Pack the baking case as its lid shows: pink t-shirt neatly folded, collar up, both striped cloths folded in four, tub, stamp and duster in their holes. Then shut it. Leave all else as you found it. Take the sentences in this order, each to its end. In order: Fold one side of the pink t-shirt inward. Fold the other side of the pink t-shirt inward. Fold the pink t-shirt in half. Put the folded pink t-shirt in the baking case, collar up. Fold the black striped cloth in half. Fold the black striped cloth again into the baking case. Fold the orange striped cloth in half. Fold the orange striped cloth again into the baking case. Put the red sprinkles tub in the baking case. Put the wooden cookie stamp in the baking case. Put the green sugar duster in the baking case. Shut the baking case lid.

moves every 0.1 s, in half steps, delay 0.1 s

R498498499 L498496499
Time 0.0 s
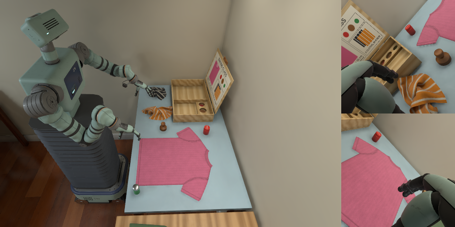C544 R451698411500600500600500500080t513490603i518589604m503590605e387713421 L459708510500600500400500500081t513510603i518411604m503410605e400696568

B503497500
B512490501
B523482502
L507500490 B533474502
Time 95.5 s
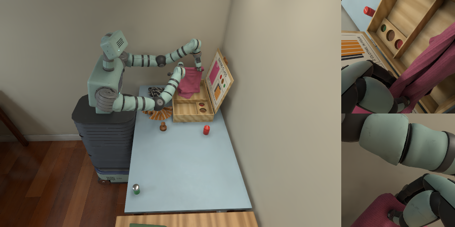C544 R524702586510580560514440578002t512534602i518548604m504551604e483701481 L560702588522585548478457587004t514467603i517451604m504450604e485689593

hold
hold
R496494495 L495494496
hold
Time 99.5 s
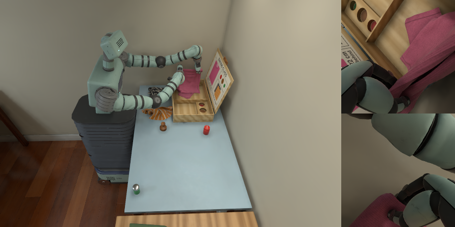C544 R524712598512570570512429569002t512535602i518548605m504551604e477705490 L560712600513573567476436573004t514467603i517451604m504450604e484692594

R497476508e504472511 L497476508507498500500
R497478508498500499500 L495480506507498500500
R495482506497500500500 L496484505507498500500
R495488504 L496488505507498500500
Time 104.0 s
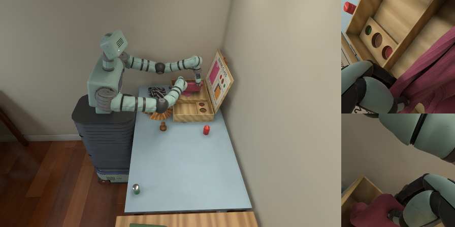C544 R524729571506589546509454588002t512534602i518548604m504550605e488692466 L560728573518585549482454587004t514467603i517451605m504451605e483702586

R497524475487496500500e501498496 L497524475491504498500
R497524478489498501500 L496526479493502500500
R497524480490498503500t502511496 L496526482493502500500
R496524482492498501500 L496524482493502500500
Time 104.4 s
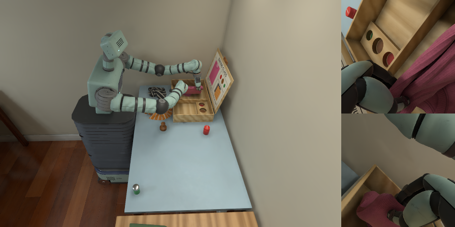C544 R525735566504592538508462592002t513534602i518548604m504550605e489692464 L560735568519588543483460590004t514467603i517450605m504450605e482705584

R497522485493498500500 L495522484494502498500t500489496
R498522486493498500500 L495522486496502499500
R497522488494500501500 L497522488496500499500
R496520489494500501500 L497520490496500499500m500504498
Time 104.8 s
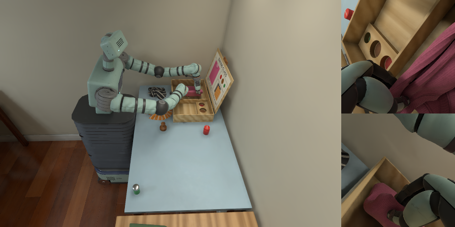C544 R525741562503594533507467594002t513534603i518548604m504550605e488694464 L560741564520590539484464592003t514467603i517450605m504450605e481708584

R497518490 L496518492
R498514493496500499500 L495514494497502500500
R498508496 L495506496
hold
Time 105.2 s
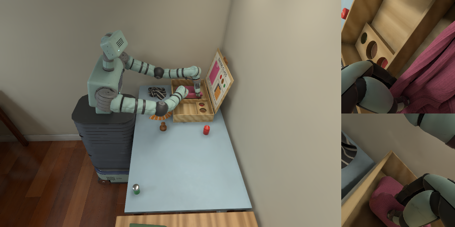C544 R525746561503595530507470595002t513534603i518548604m504550605e488695464 L560746562520591536485466593003t514466603i517450605m504450605e480710583

R496496499
hold
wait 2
R497498500
R499498502 L497496500
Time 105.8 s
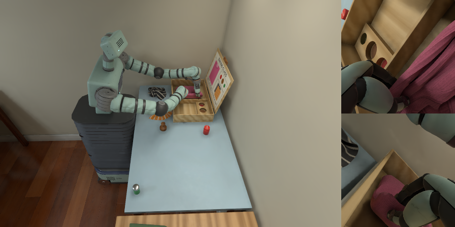C544 R525746560503596529507471595002t513534603i518548604m504550605e488696464 L560746562520591536485467593003t514466603i517450605m504450605e480710583

hold
hold
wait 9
R496498495 L498498493
R496502489500498500500 L497500488
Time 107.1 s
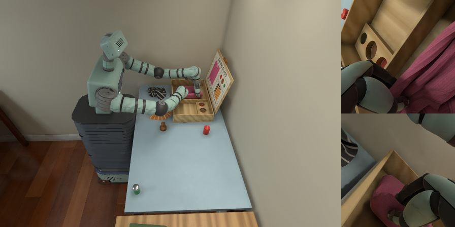C544 R525747561503596529507471595002t513534603i518548604m504550605e488696464 L560746562520591536485467593003t514466603i517450605m504450605e480710583

R497504488 L495502486
R499502489 L495500486
R499498492499500502500 L496498492
hold
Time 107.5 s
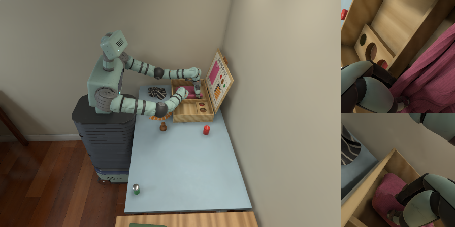C544 R525748559502596529506471595002t513534603i518548604m504550605e488697463 L560748560520591536485467593003t514466603i517450605m504450605e481710581

R496496499500500500500
hold
hold
hold
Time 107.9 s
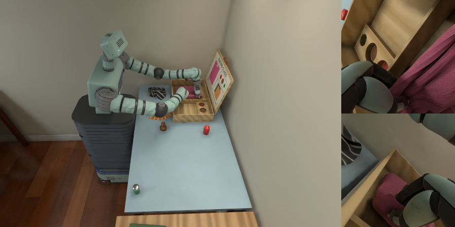C544 R525748558502596529506471596002t513534603i518548604m504550605e488697463 L560748559520591536485467593003t514466603i517450605m504450605e481710581

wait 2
L496496499
Rt501507498i500494498m500497499 Lt500493498i500507498m500503499
Rt500498500i500501500m500501500 Lt499501500i501501500m500499500
Rt500493502i500505501m500503501 Lt499507501i501497500m500497500
R498496496t500492502 L496494499t499508501m500497500
Rt500492501i500505501 Lt499507501i500497500m500497500
Rt500496500m500502500 Lt499506501i500497501m500497501
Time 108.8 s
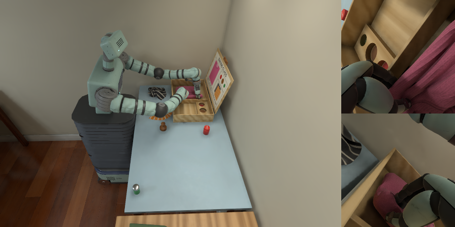C544 R525748558502596529506471596010t513529604i518551605m504552605e488697462 L560747559520591536485467593011t513472604i518448605m504448605e480710581

Rt500497500i500503500m500503500 L496496499498500499500t500503500i500497500
R498496499497500500500 Li500498500m500498500
R497494498490500500500 L497492498491502498500
R496490495484500501500 L496490495484504498500
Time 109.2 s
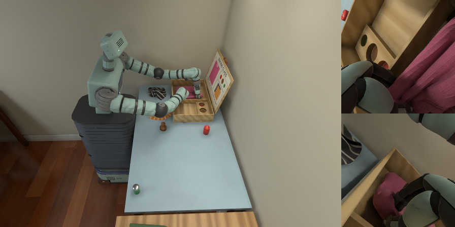C544 R525748558501596528506472596018t512524605i518555605m504555605e488697463 L560747559521591535485467593019t513477604i518445605m504445606e480710582

R498488493482500501500e507462518 L495488494481504498500
R496486492482502501500 L494486491481504498500
R496484489483502499500 L497488488483504499500
R498484486484500501500 L497488485483504499500
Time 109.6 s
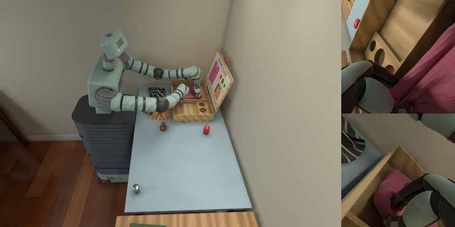C544 R525746557501599515507485599019t512524605i518555605m504556606e489688465 L560746558523595522487480597019t513477604i518445605m504444605e480712583

R499486482486500502500 L495486484486504499500
R496486479487500500500 L495486484486504499500
R497486478487500500500 L496484482486504499500
R497482478487500500500t500499500i500501500 L496482482487504497500t500501500i500499500m500499500
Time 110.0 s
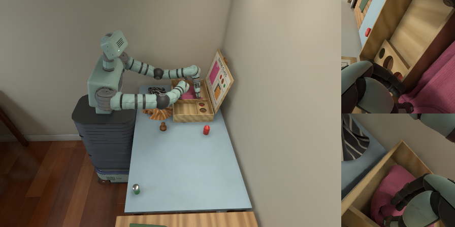C544 R525744553501600504507495600019t512524605i518555605m504556606e490682466 L560744554524597510490492599019t513477604i518445605m504444605e479712583

R496480479492500501500 L496480482491500498500
R496476482t500498500i500502500m500502500 L493476482494496501500t500502500i500498500m500498500
R496468482500502500500 L491468483497492500500
R495462481500504500500t500498500 L488462483498490499500t500503500i500498500m500498500
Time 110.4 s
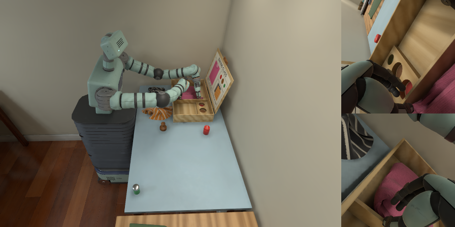C544 R525740548500600498507502600020t512523605i518556605m504556606e490678464 L560740550524597503490500600021t513478604i518444605m504443605e479712582

R492460481503504500500t500498500i500502500m500502500 L485460483500490500500i500498500
R490460480503504500500t500498500 L484460485500490500500t500502500i500498500m500498500
R489462474503506500500t500498500i500502500m500502500e498468473 L485460486503484502500
R486464472502510501500e494464468 L484462488505478506500t500502500i500498500m500498500
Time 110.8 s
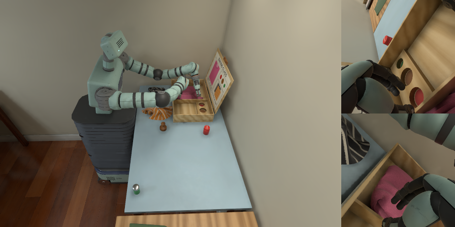C544 R524732544501600500510500599025t512521605i518558605m504558606e491672457 L558732546524597504483500598026t513480604i518441605m504441605e479713582

R479462469500512500500t501498500i500502500m500502500 L483464487507476508500
R471464465500514500500 L481464485507476508500t500502500i500498500m500498500
R465466460499514502500t500498500i500502500m500502500 L480462487505474506500
R459466458499512502500t500498500 L477466490506476505500t500502500i500498500m500498500
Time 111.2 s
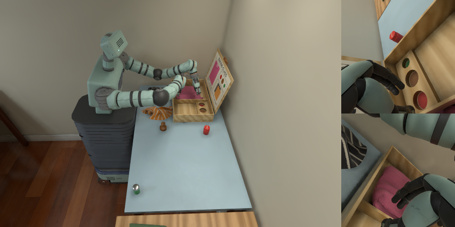C544 R520725537501600501519499598029t513519605i518560605m504560606e489661449 L554724544518598513465494594029t513482604i518440605m504440605e479712582

R453466456500512500500t500498500i500502500m500502500 L476466492508476506500
R450466454500512500500t500498500 L474466491507476508500t500502500i500498500m500498500
R449468451499512502500t500498500 L474466491507476508500e508488483
R450470454499510502500i500501500m500501500e468456460 L476468492505478506500
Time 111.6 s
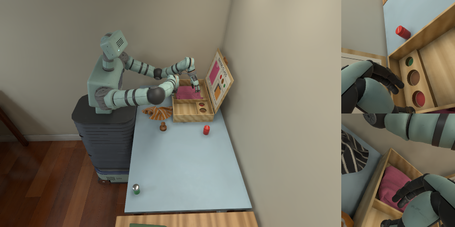C544 R510717527501600501529499596032t513517605i518562605m504562606e483649438 L549717542510597521449487585033t512483604i518438605m504438605e480710581

R466480472499506502500 L484480495504486505500
R489492491499502502500 L493490500502496501500
hold
hold
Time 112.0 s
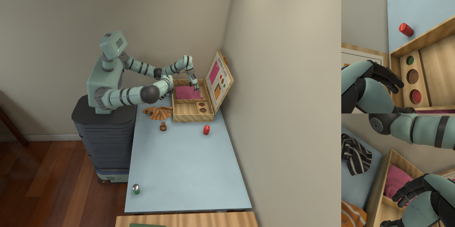C544 R504714521501600501534499594035t513516605i518563605m504563606e478643433 L546713541505597524440483578035t512484604i518437605m504437605e481709579

hold
hold
hold
L498498503
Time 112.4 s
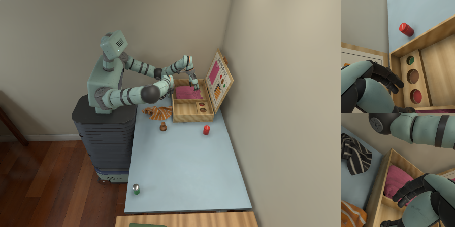C544 R504714521500600500534500594035t513516605i518563605m504563606e479643433 L546713541505597524440483579035t512484604i518437605m504437605e481709579

R497498500 L498498506 B500498500
L498496506 B500497500
L496496505 B500497500
L495496506 B500496500
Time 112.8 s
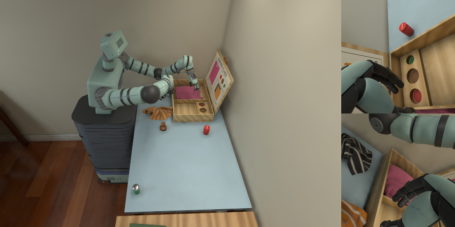C544 R504714520500600500534500594035t513516605i518563605m504563606e479643432 L546713541505597524440483579035t512484604i518437605m504437605e481709578

L497496510 B500495500
L497496510 B500494500
L497498513 B500493500
L496498515 B500493500
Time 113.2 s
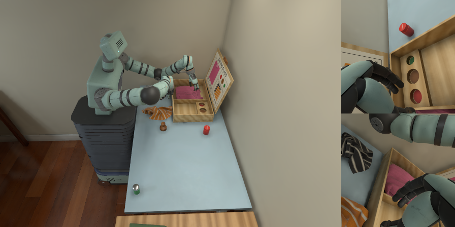C544 R504714518500600500534500594035t513516605i518563605m504563606e479643430 L546713541505597524441484579035t512484604i518437605m504437605e481709578

L495496516 B500492500
L495496519 B500491500
L498496519 B500491500
L498496519 B500490500
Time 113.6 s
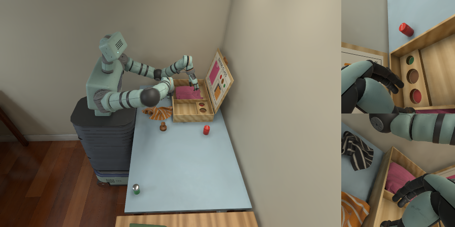C544 R504714514500600500534500594035t513516605i518563605m504563606e479643426 L546713541505597524440484579035t512484604i518437605m504437605e480710577

L496496522 B501489500
L497496523 B501488500
L497498523 B500488500
L496498525 B500488501
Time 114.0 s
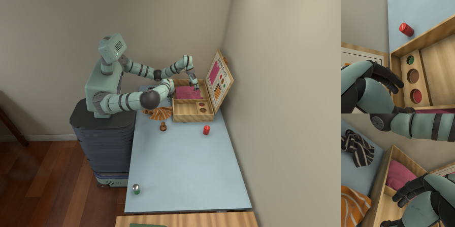C544 R504714510500600500534500594035t513516605i518563605m504563606e479643421 L546713541505597524441484579035t512484604i518437605m504437605e480710575

L495496526 B500487501
L495496529 B500486500
L497496528 B500486500
L498496529e498500506 B500485500
